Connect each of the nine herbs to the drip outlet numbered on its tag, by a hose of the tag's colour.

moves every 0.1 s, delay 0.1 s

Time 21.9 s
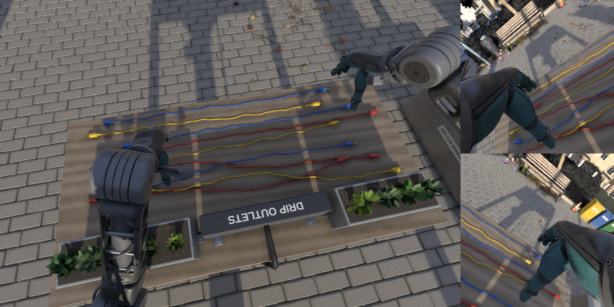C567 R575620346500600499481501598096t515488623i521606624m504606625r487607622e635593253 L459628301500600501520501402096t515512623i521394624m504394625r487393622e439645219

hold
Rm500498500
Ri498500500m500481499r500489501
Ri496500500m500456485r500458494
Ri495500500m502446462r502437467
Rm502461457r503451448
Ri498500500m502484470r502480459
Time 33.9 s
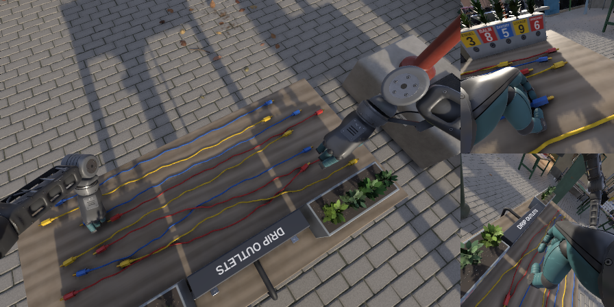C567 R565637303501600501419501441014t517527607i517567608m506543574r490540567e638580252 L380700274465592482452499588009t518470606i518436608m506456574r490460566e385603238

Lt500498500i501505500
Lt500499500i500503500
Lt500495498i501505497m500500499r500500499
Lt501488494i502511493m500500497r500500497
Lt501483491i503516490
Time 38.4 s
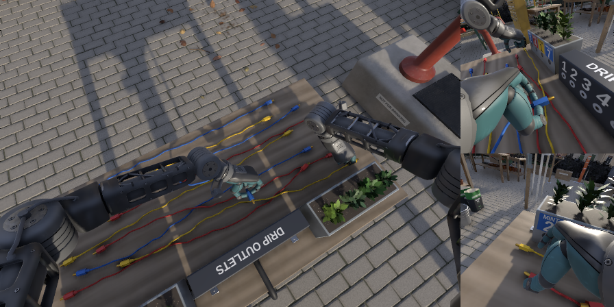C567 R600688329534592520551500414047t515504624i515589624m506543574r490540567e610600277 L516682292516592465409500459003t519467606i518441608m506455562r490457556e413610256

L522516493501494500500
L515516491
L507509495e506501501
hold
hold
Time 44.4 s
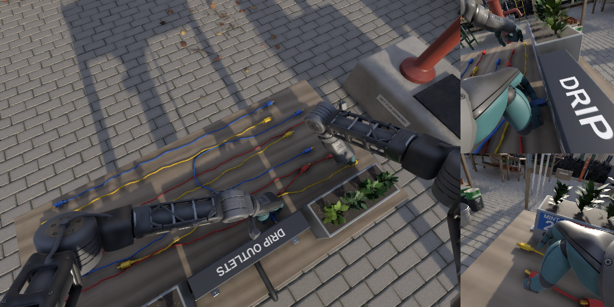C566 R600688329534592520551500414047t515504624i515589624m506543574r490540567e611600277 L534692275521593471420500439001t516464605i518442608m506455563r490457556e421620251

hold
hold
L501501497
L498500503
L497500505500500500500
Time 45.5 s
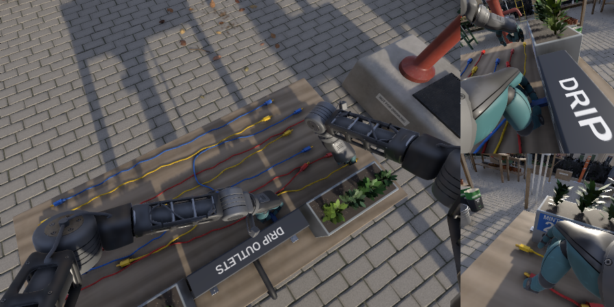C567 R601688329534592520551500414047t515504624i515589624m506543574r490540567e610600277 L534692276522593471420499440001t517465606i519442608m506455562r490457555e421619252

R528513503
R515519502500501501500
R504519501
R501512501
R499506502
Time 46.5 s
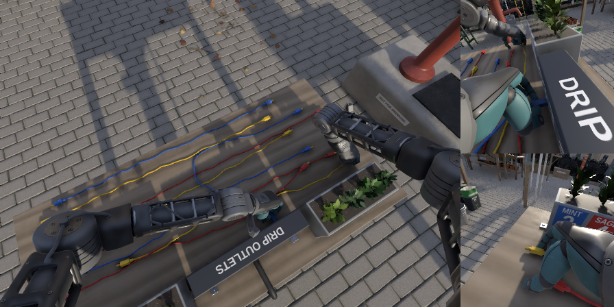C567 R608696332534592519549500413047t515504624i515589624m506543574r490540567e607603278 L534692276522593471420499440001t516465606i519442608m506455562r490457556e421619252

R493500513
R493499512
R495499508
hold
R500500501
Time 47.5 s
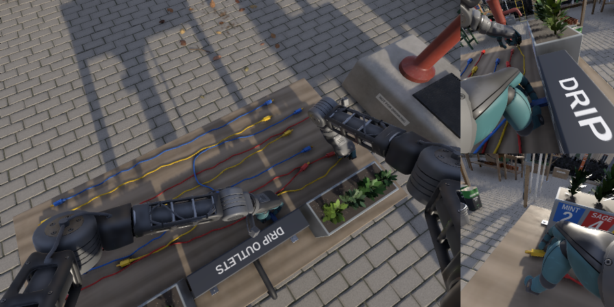C567 R606694337535592519548500412036t516510618i516579613m506543574r490540567e602604281 L534692276522593471420499440001t516465606i519442608m506455562r490457556e421619252

R498497492t500509491i501491497
R496502490t501509497i501495499
R496502491t501504500i501495500
R497503491
R497503491t500501500
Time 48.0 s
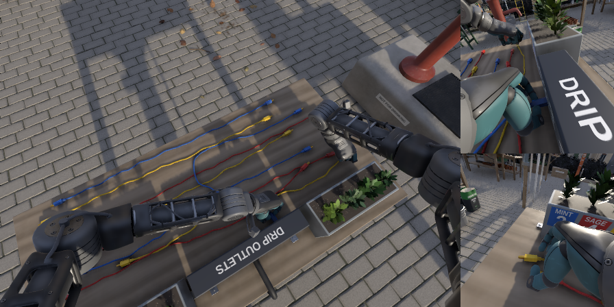C567 R605693333535592519547500412019t517523607i517569607m506543574r490540567e606603279 L534692276522593471420499440001t516465606i519442608m506455562r490457556e421619252

R497503490
R497502491t500503500
R498501495t500502499i500496499m500500499r500500499
R498500499t501502500i500499500m500501500
Rt500504499i500496499m500500499r500500499
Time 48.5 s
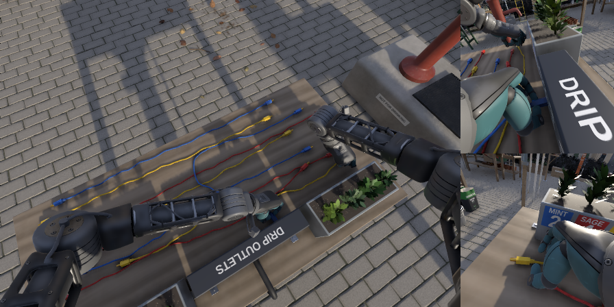C567 R604694328535592519547500412014t517526606i517566607m506543574r490540566e609603277 L534692276522593471420499440001t516465606i519442608m506455562r490457556e421619252

Rt500501500i500502500m500500501
hold
Ri500502501r500500501
hold
R499500502
hold
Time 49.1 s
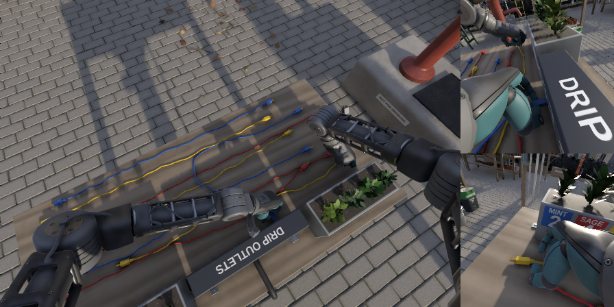C567 R604694328535592519547500412014t517527606i518568608m506544575r490540566e609603277 L534692276522593471420499440001t516465606i519442608m506455562r490457556e421619252

hold
hold
R503501502500492500500
R507501504500485500500
R510502504500481500500
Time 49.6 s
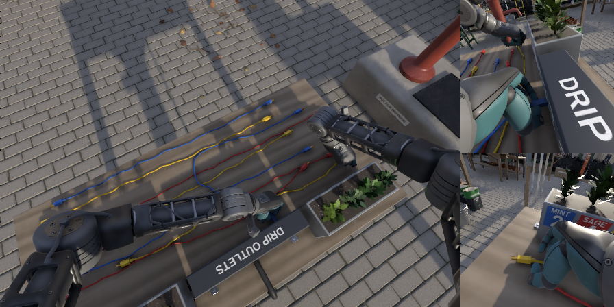C567 R605695329533592521553500415014t517527606i518567608m506544575r490540566e609603277 L534692276522593471420499440001t516465606i519442608m506455562r490457556e421619252

R510503505500482500500
R508510504500488500500e503497499
R505516504500495500500
R502516503
R500512501
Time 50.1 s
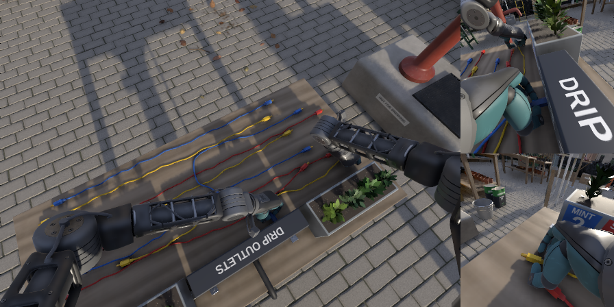C567 R609700331528592528570500428014t517527606i518567608m506544575r490540566e612602275 L534692276522593471420499440001t516465606i519442608m506455562r490457556e421619252

hold
R499502501
Rt500499501
Ri499500500
Rt500504500i500495500 Lt502480487i504520487
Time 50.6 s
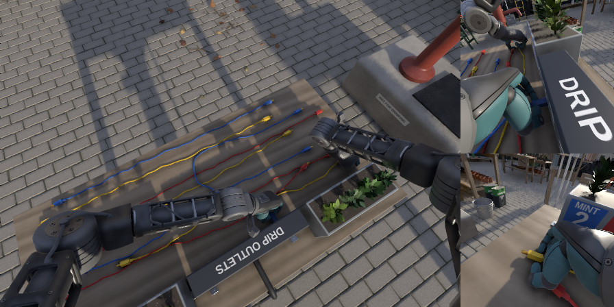C567 R609702331528592527570500428014t517527606i518567608m506544574r490540566e610603276 L534692276522593471420499440001t516465606i519442608m506455562r490457556e421620252

R499500501 L498500502t501493496i502508496
R500500501t500504500 Lt500501500i500499500
Ri500495500 L499500501t500503500i499498500
Rt500502500 L499500500t500505500i499496500
R499500500t500502500i500495500 Lt500510500i499492499m500501505r500502504
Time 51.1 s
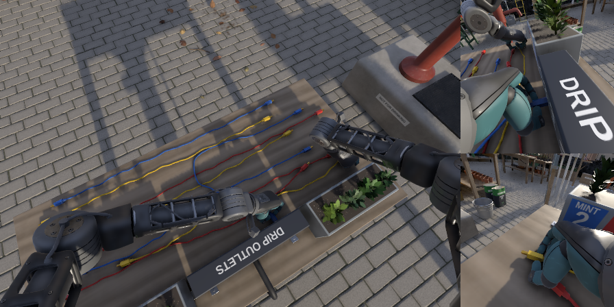C567 R609701332528592528570500428006t517531606i518561608m506543574r490540566e610603275 L534692276521593471420500439005t517467606i518439608m506455562r490457556e421620252

Rt500501499i500497499r500500499 Lt500507500i498492499m500502507r500501505
Rt501508496i502491495m500500497r500500497 Lt500503500i499496499m500501508r500501505
Rt502515492i503486491 Lt501499500m500500506r500501505
Rt502510495i502491495m500500497r500500497 Li500501500m500500504r500501505
Rt501506497i500496498m500500497r500500497 Lm500500503r500501504
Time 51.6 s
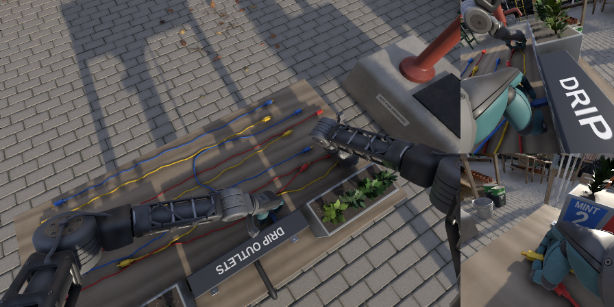C567 R609702331528592528570500428003t517533605i519558606m506543572r490540564e610603275 L534692276522593471420499439015t517474606i517432607m506457572r490459563e421620252

Rm500500497r500500497
Rm500500497r500500497
Rm500500497r500501497
R501500499
Rt500504497m500500497r500501497
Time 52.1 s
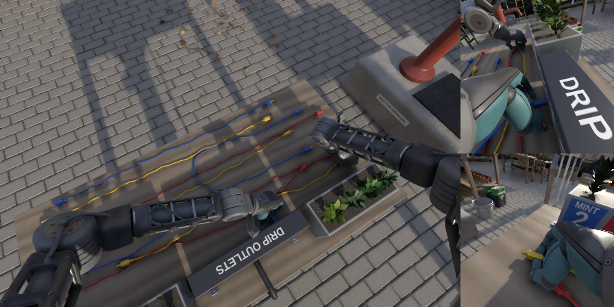C567 R609702331528592528570500428003t518534606i518559606m506544567r490541559e610603275 L534692276522593471420499439014t517474606i517432607m506457574r490460566e421620252

hold
hold
R495491505m500501498r500501499 L498491503e497493505
R489482508500501500500 L495482506
R478470504501507501500 L486473508500503500500
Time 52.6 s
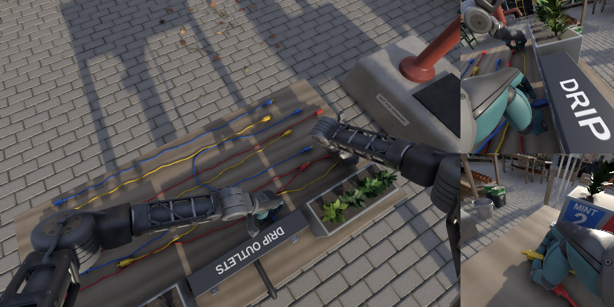C567 R608699332528592528570500428003t518534606i518559606m506544564r490542556e611603276 L533690277522593471420500439014t517474606i517432607m506457574r490460566e420619253

R469464494502514502500 L475471504500507500500
R461459484503521502500 L460476493500513500500
R457458478504524502500t500506496i501493497 L447484482499519500500
R454459476504526503500t501508495i502491496e502490504 L440489476499522500500
R454463475504527503500t501510494i502490495e499488507 L439490475499523499500
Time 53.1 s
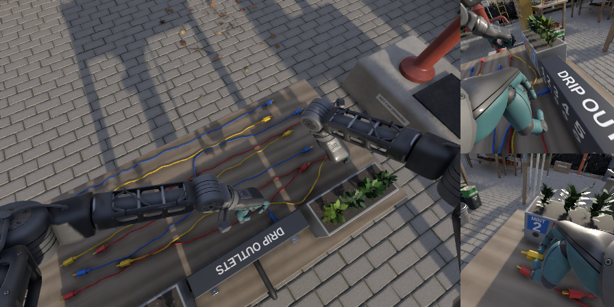C567 R590680326533591523545507411003t518534605i518559606m506545563r490543556e612598277 L515679274515593468410499457014t517474606i517432607m506457574r490460566e406607254

R454471476504528502500t501512493i502488494e495488509 L440491476499523499500
R454480475504528501500t502513492i502487493e493493508 L439491476498523499500
R453490475504528501500t502514492i503486493e491501506 L439493475498524500500
R453497474505528500500t502516491i503484492e491508503 L438496475499524500500
R453500475505528500500e490509503 L439498475499524500500
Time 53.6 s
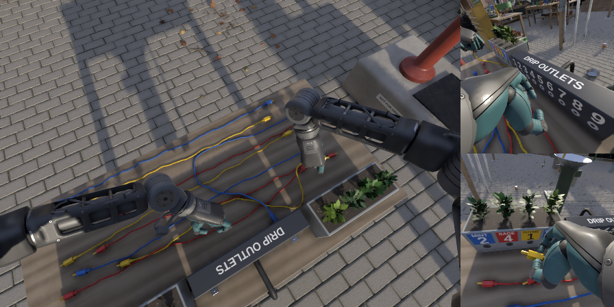C567 R567668314540591513499515401002t518534605i518558606m506545563r490543556e610594280 L483674261501593464400500495014t517474606i517432607m506457574r490460566e386598243

R453502475505528500500t502515492i503485493r500501500 L438500475498523500500
R455504476505527500500t502512493i503488494m500501499 L438500475498523500500
R457508477504526499500t502514492i503486493 L438501475499523500500
R462511479503523499500t502516491i500484491 L438502474499524500500e483486476
R467512482503520499500t503512494i498488494 L438503474499524501500e486486478
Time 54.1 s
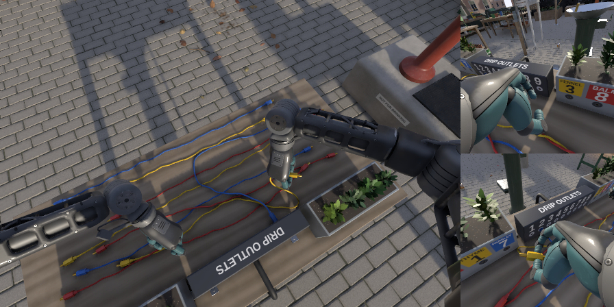C567 R544670301545589501455524414002t517534606i521558607m506545562r490544556e605600281 L451674249487593466406500534014t517474606i517432607m506457574r490460566e374592228

R472513486503517499500t503509496i501491496r500500499 L439506475499523501500e487488477
R475513487502515499500t502507496i498493496 L439510475499523501500e489491477
R476514488502514499500 L438514475499523501500e491493478
R477513488502514499500e491514496 L439516475499523501500e492493478
R477514488502514499500t502508496r500500501e491514496 L439518475499522501500e493494479
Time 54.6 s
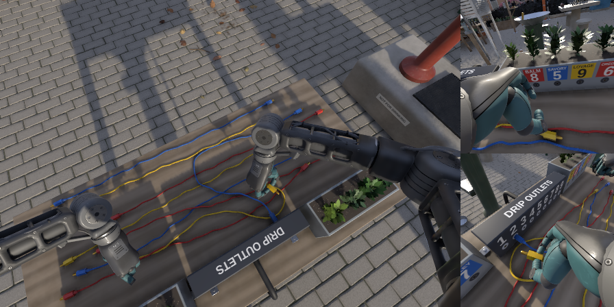C567 R530677294546588492433529432003t518534606i518559608m506546562r490544555e600605281 L420678237474593473427500568014t517474606i517432607m506457574r490460566e368586216

R477514487502513499500 L439519475499522501500
R477514488502513498500 L439519475500523501500
R479514488502513498500 L444517476500521501500
R486517487502511499500 L463511484500514501500
R493519487502507500500
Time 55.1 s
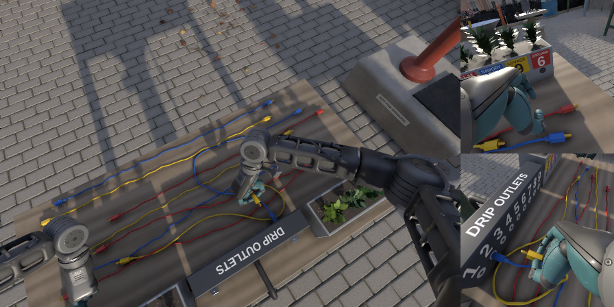C567 R519684287547587484420533450003t519534606i518558607m506546562r490544556e595612279 L390687225465592484457500590014t517474606i517432607m506457574r490460566e365583205

R499513491 L499501501
R500505497
R500500500500500500500
hold
R501500499
R504504493
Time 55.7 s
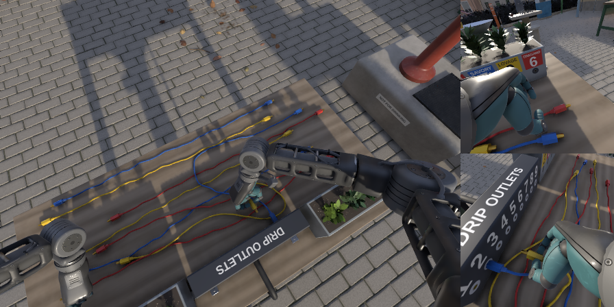C567 R518689284546587483418534454003t519534606i518558607m506546562r490544556e595614277 L389688224464592485459499591014t517474606i517432607m506457574r490460566e364583203

R508508486501499501500
R511511482
R511510481502500501500
R510507483
R508502486
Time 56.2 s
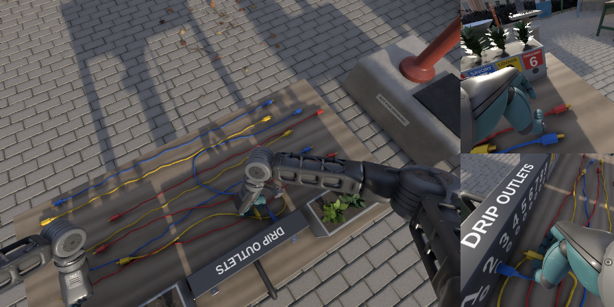C567 R522692277545588485418534454003t519534606i518558607m506546562r490544556e600615274 L389688224464592485459499591014t517474606i517432607m506457574r490460566e364583203

R506500490
R504500492
R504501492499500500500
R504501493
R503501495
